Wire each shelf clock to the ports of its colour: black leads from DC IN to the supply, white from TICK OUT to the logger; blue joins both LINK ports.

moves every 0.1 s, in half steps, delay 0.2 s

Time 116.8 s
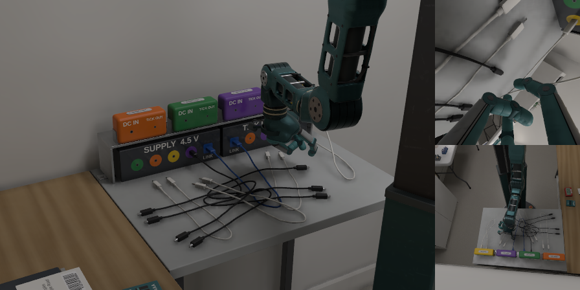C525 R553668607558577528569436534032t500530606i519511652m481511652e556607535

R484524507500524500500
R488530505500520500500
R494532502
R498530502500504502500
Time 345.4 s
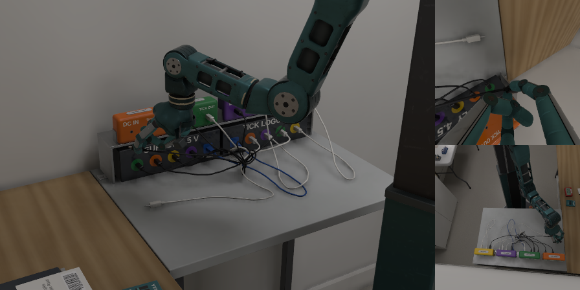C525 R453649572436575514426434516020t500529605i512507652m489506651e535603538

hold
hold
R492498503500518498500
R486496505498536498500
R480494507498546498500
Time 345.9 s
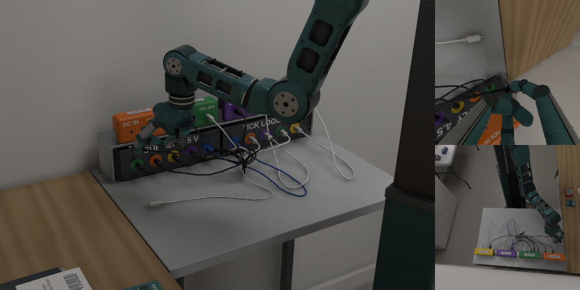C525 R453649572436576515426434517020t500529605i512507652m489506651e535603538

R481494509498548496500
R483494511498550496500
R487494517498550498500
R492496523498548498500
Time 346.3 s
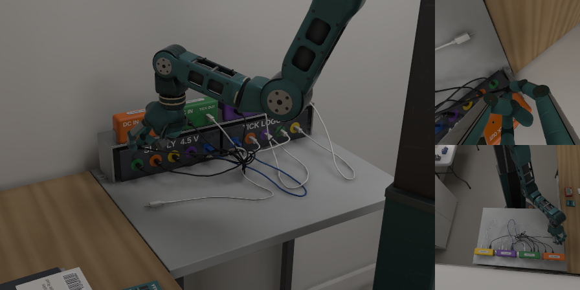C525 R450648575446577533435436541020t500529605i512507652m489506651e529601538

R496496528498548498500
R498496530498546498500
R502498530498540498500
R501498520500524498500
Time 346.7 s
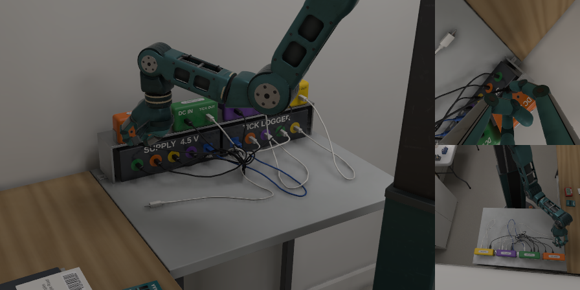C525 R448647579459578547449438560020t500529605i512507652m489506651e524598539

R501498508500508500500
R500500500
hold
hold
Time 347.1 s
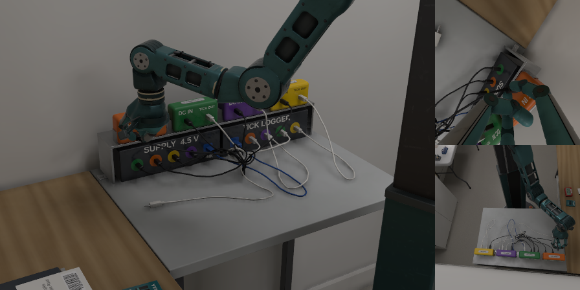C525 R449647584470579553461439569020t500529605i512507652m489506651e521596541

R498500504494502496500
R495498510487502493500
R493498513490502495500
R495500510
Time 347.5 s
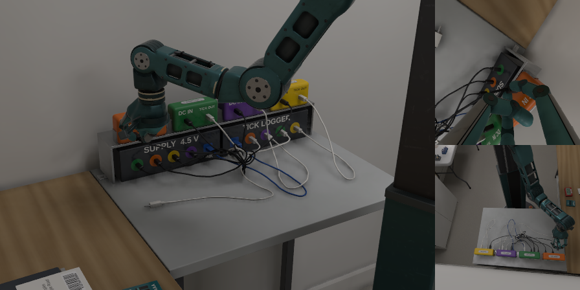C525 R449647584470580552461440570020t500529605i512507652m489506651e520596541

R496500506
hold
hold
hold
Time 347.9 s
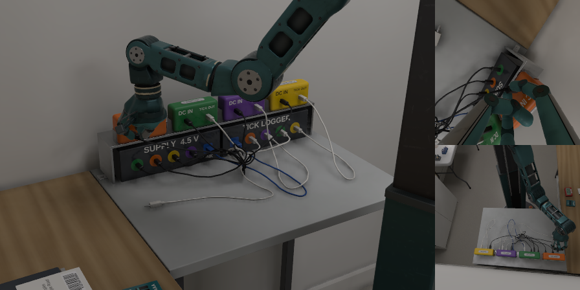C525 R448647586473583549460444573020t500529605i512507652m489506651e517594544

R498500502
R496502504
R495500508
R495500508
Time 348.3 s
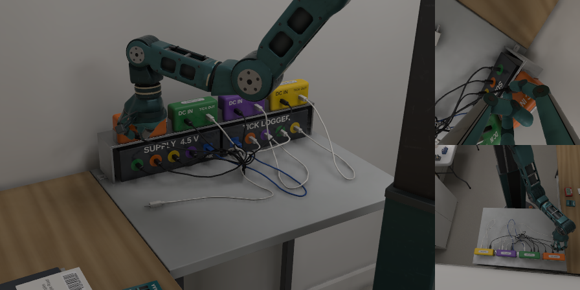C525 R448647586473583549460444572020t500529605i512507652m489506651e517593544

R495498510
R493498515500500500500
R489500517
R489500519
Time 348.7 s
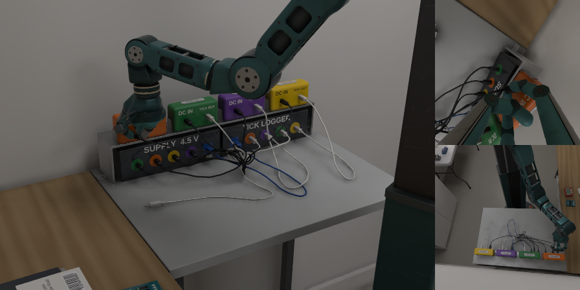C525 R447647587473583549460444573020t500529605i512507651m489506651e516593545

R489500517
R491500515
hold
hold
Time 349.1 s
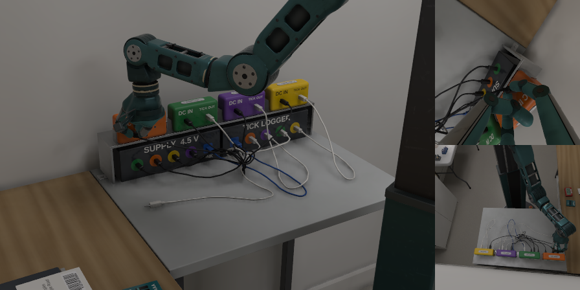C525 R446647589473583548459445573020t500529605i511507651m489506651e514591546

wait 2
R498500502
R502500494
R504500494
hold
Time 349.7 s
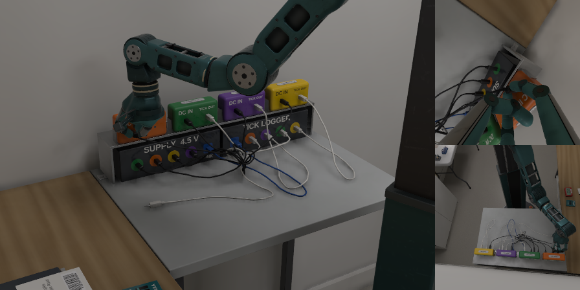C525 R446647588473583549460444572020t500529605i512507651m489506651e515592546

hold
hold
hold
Rt500500501i511506500m490506499
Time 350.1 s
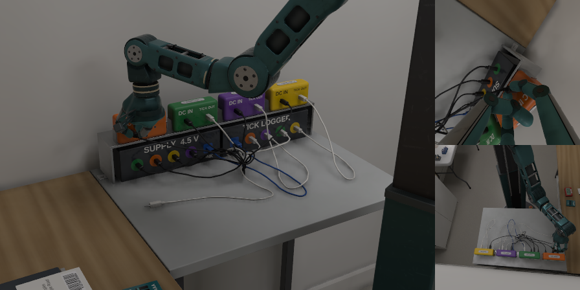C525 R447647588473583549460444572020t500529605i512507652m489506651e515592545

Ri510506498
Ri510506498m490506498
Ri507504500m492505500
Ri501500502m498501502
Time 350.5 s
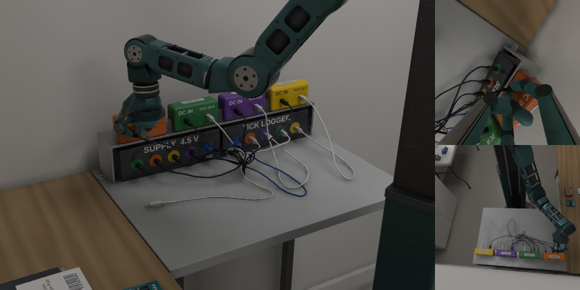C525 R447647588473583549460444573030t500529606i518510650m482510650e516592545

Rt500500499i498499503m502499503
Ri497498502
hold
Rm502499500
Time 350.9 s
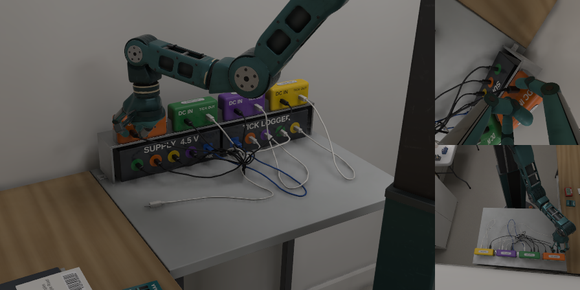C525 R447647588473583549460444573035t500529606i521512652m479512652e516592545

Rt500500501
hold
hold
R509492479506500504500
